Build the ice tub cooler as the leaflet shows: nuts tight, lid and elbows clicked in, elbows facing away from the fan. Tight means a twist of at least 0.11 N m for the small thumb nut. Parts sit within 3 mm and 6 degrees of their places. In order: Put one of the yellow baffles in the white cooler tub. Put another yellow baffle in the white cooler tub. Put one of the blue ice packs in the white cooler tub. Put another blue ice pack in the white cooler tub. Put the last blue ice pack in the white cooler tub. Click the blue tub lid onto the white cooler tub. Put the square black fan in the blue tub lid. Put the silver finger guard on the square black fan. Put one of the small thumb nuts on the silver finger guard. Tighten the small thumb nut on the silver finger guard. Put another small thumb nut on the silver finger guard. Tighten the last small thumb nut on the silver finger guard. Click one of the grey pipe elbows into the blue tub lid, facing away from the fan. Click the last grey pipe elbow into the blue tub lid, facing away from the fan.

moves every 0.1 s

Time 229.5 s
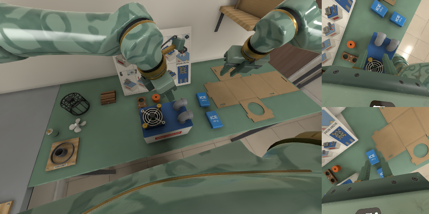C559 R569580337503595531599500490030e629533283 L504576309530594517548500412044e419520286

L443488488499476501500
L443491488499475501500
L442492488499475501500
L442492487499475501500
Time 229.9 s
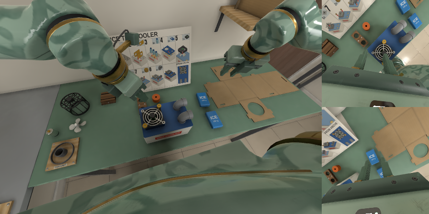C559 R569579337503595531599500490030e629533282 L480572304522594526576500435044e400516275

L442492487499475500500
L442492487499475500500
L445495488499477501500
L460505491499483501500
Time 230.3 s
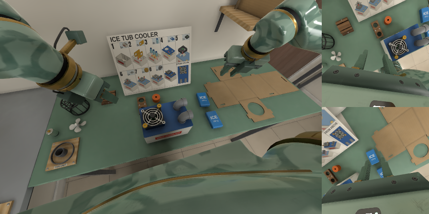C559 R569579337503595531599500490030e629533283 L457569299513594532593499464044e383515259

L477513494499489501500
L490512497
hold
hold
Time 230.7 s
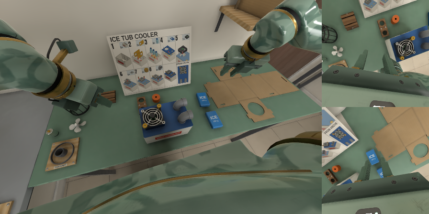C559 R569579337503595531599500490030e629533283 L453573298510594532595500470044e380517255

hold
hold
hold
hold
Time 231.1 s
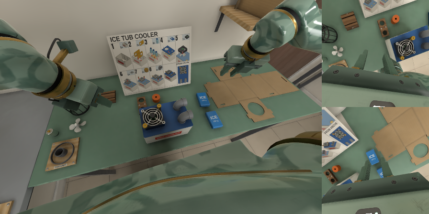C559 R569579337503595531599500490030e629533283 L453573298510594532595500470044e380517255

hold
hold
hold
hold
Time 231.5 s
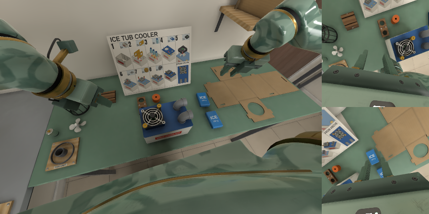C559 R569579337503595531599500490030e629533283 L453573298510594532595500470044e380517255

done
